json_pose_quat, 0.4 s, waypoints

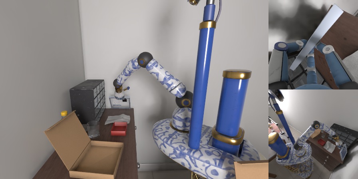R 679 -27 129, 48 -49 -73, -52 52 -68, 10, tips 0 -24 143, 5 -6 147, -4 -7 146. Camera -245 762 512, 67 -71 -23, -73 -69 0
{"arm": {"position": [0.679, -0.027, 0.129], "rotation": [0.136, -0.354, 0.860, -0.342], "gripper": 0.010, "thumb": [0.000, -0.024, 0.143], "index": [0.005, -0.006, 0.147], "middle": [-0.004, -0.007, 0.146]}}

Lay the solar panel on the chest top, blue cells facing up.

{"arm": {"position": [0.667, -0.015, 0.108], "rotation": [0.140, -0.353, 0.859, -0.344], "gripper": 0.035, "thumb": [0.000, -0.013, 0.138], "index": [-0.027, -0.016, 0.120], "middle": [0.027, -0.016, 0.121]}}
